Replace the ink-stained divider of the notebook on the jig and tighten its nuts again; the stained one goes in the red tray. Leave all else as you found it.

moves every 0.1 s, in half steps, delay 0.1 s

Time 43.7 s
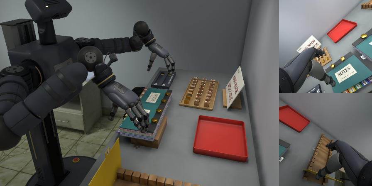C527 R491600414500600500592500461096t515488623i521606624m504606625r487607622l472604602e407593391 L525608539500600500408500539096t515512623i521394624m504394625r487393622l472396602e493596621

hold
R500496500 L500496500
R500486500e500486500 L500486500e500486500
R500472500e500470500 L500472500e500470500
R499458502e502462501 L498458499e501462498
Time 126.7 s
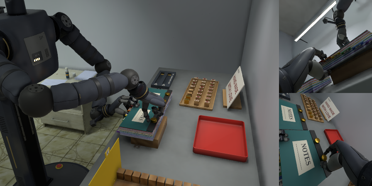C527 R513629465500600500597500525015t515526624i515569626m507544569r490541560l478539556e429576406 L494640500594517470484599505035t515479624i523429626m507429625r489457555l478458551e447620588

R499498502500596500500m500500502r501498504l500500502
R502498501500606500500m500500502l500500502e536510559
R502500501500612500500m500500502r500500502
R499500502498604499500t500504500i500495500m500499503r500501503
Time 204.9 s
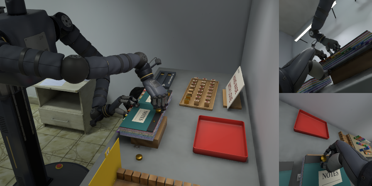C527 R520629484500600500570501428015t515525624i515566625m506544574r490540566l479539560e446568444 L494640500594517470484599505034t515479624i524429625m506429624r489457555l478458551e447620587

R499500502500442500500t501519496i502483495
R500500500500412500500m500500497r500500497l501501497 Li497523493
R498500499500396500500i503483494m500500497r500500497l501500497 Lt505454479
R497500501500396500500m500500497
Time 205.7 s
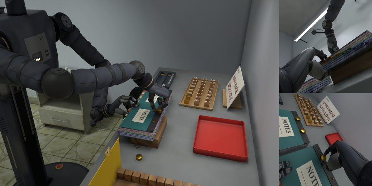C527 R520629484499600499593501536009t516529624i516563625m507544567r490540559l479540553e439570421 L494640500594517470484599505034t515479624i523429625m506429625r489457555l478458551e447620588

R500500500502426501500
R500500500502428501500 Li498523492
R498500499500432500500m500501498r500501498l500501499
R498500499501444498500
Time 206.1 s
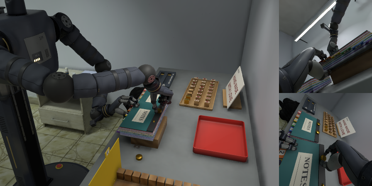C527 R520629484499600500562501579009t516529624i516563625m507544564r490541558l478541552e439574423 L494640500594517470484599505034t515479624i523429625m506429625r489457555l478458551e447620588

R497500501501458498500t499510497i501488497l500501499
R498500499500478500500t499506498i501492498r499502499
hold
Rr500501500
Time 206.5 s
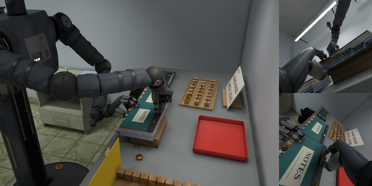C527 R520629484500600500540500592010t516529624i515564625m507545563r490543556l478542551e441576429 L494640500594517470484599505034t515479624i524429625m506429624r489457555l478458551e447620588

Rt498506499
hold
hold
hold
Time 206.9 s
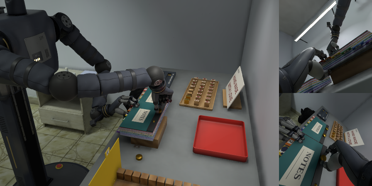C527 R520629484500600500540500591011t515529624i515564625m507545563r490543556l478542551e441576429 L494640500594517470484599505034t515479624i524429625m506429624r489457555l478458551e447620588

hold
Rt499508498i501490497
Rt500510497i502488496
Rt500511497i502486496
Rt500510497i502487496
Rt499505499i501491498
hold
Rt499506498
Rt500509498i502488497
Rt500510497i502487496
Rt499506499i501491498
Rt500507498i502489497
Rt500509498i502488497
Rt500511497i503486496
Rt499506498i501490497
Rt499507498i501489497
Rt499509497i501488496
Rt500511497i502486496
Rt501513497i503484495
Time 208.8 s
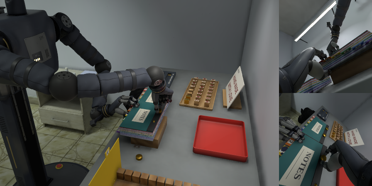C527 R520629484500600500540500591010t515530624i515564625m507545563r490543556l478542551e441576429 L494640500594517470484599505034t515479624i524429625m506429624r489457555l478458551e447620588

Rt501514496i503483494
Rt501515496i503482494
Rt500512497i502485495
Rt500513496i502484495
Rt501515496i503482494
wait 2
Ri503483494
Rt500512497i502486496
R500500500500498500500t500505499i501495499
Rt500499500i500501500
R497500501t500498500i500502500
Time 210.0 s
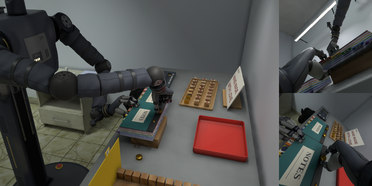C527 R520629484500600500540500592010t515529624i515564625m507545563r490543556l478542551e441576429 L494640500594517470484599505034t515479624i524429625m506429624r489457555l478458551e447620588

R497500501500506500500t500497500i500502500
R500500500500532500500e492488470
R500498500500560500500i500501500
R498498499500574500500
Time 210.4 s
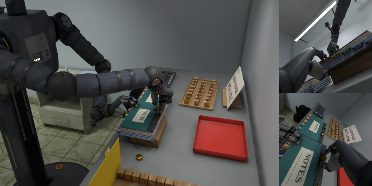C527 R520630483499600500560501580015t515526624i515567626m507545563r490543556l478542551e440574424 L494640500594517470484599505034t515479624i524429625m506429624r489457555l478458551e447620588

R497498503501574498500e490490472
R499498504501574498500e493506487
R499498502500578500500m500500501
R500498500500584500500m500499505r500499502l500499501
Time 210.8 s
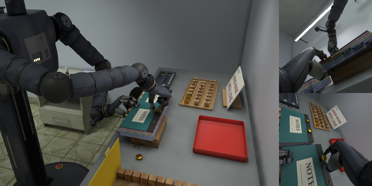C527 R520630484499600500593501537015t515526624i515568626m507545563r490543556l478542551e438573420 L494640500594517470484599505034t515479624i524429625m506429624r489457555l478458551e447620588

R502498501500588500500m500499506r500497503l501497503
R501500503500598500500t500499500m500499507r500498506l500499504
R500498500500608500500i500501500m500498504r500499504l500499503
R499498502498610499500m500499504r500500503l501500505e527504596
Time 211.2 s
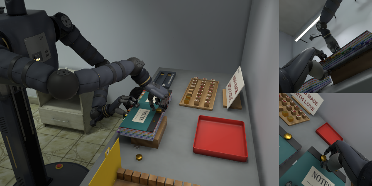C527 R520629484500600501597500477015t515526624i515568626m507543570r490540560l478540554e441573427 L494640500594517470484599505034t515479624i524429625m506429624r489457555l478458551e447620588

R499500502497598501500t500505500i500495500m500500504r500500505l501499505
R497500501499558502500t500505500
R497500501500520500500i500494500
Rt500501500i500497499
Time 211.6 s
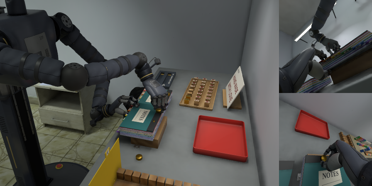C527 R520629484500600501570500428011t515528625i515565626m507543574r490540566l479539559e445575444 L494640500594517470484599504034t515479624i524429625m506429624r489457555l478458551e447620588

R498500499500486500500t501507498i501492497m500501499r500500499l500500499
R498500499499452502500t501514496i502486495m500500497r500500497l500500497
R498500499499420502500t502518494i503483494l501500497e485492422
R498500499500400500500t501517495m500500497r500500497
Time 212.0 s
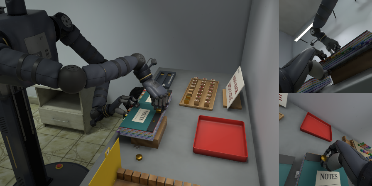C527 R520630484499600500589501454009t516529624i515564625m507543572r490540563l479539557e443574435 L494640500594517470484599504034t515479624i524429625m506429624r489457555l478458551e447620588

R498500499500394500500m500500497r500500497l501501497
R497500501500400500500t500516495m500500497e477490434
R497500501502408501500m500500497r500500497e485480453
R500498500502416501500m500500497r500500497l500500498
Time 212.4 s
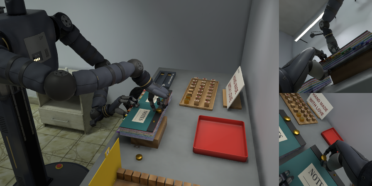C527 R520630484499600499597501526009t516530624i516564625m507543568r490540560l479540554e439571422 L494640500594517470484599505034t515479624i524429625m506429624r489457555l478458551e447620588

R500498500503422499500
R498500499503426499500i502483495m500500497r500501497l500500498
R500500500502428501500
R500498500500430500500
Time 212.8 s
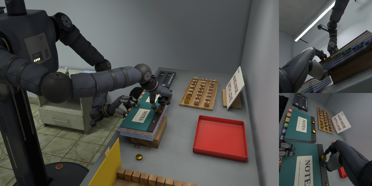C527 R520629484500600500569500573009t516530624i515564625m507544565r491541557l479540552e439574422 L494640500594517470484599505034t515479624i524429625m506429625r489457555l478458551e447620588

R500500500500440500500m500501498r499501499l500501499
R500500500500454500500t500512497i502486496
R498500499500474500500t500505499i501495499m499500500r500501500
R498500499501490498500t500499500i500501500m500499501r501499500l500499501
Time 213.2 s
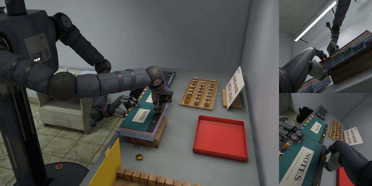C527 R520629484499600500540500591010t516529624i515564625m507544563r490542556l479541551e441576429 L494640500594517470484599505034t515479624i524429625m506429625r489457555l478458551e447620588

Rt500498500i500502500
R500500500498506499500t500497500i500503500
R499500502498532499500
R499498502500560500500t500499500e484482451
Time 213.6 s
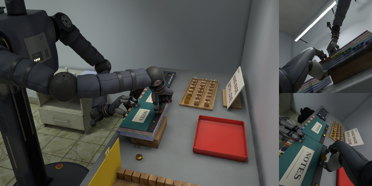C527 R520630484500600500544500590013t516527624i515567626m507543564r491541557l478540552e441576429 L494640500594517470484599505034t515479624i524429625m506429624r489457555l478458551e447620588

R498498499500574500500t500499500m500500504r499500503l500500503
R498498499500574500500m500500506r499499504l501499503e488490471
R497500501502574501500t499499500m499500506r499499507l501499503e493514489
R499500502502578501500m499500502l501500504
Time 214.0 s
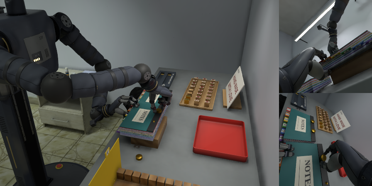C527 R520630484499600500587501550015t516526624i515568626m507543570r490540561l479539555e438574420 L494640500594517470484599505034t515479624i524429625m506429624r489457555l478458551e447620588

R500498500500584500500m500500502r500500504
R499496502498588499500m500500502l500500503
R501498503498598499500r500500502 Lt505452478
R501500503500608500500m500500502
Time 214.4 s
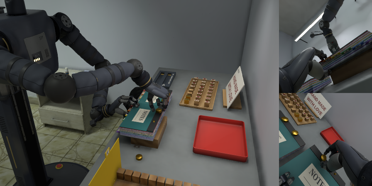C527 R520629484499600500599501487015t515526624i515568626m506543572r490540565l479539559e440575427 L494640500594517470484599505034t515479624i524429625m506429624r489457555l478458551e447620588

R499500502500612500500m500500502l500500501e528500597 Lt505453478
R497500501498598499500t500504500i500494499m500501502
R497498501497558501500
Rt500504500i500494500 Lt505452478
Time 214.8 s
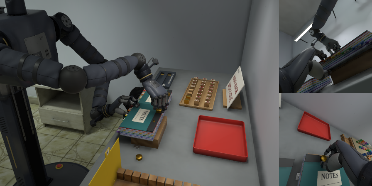C527 R520629484500600501572500431012t515527624i515566625m506543574r490540566l478539560e444576441 L494640500594517470484599504034t515479624i524429625m506429624r489457555l478458551e447620588

Rt501500500i500499500
R498500499500486500500t501507498i501493498m500500499r500501499l501500499 Lt505453478
R500500500500452500500t501513496i502487495m500500497r500500497l501500497
R500500500500420500500t501517495i503484494
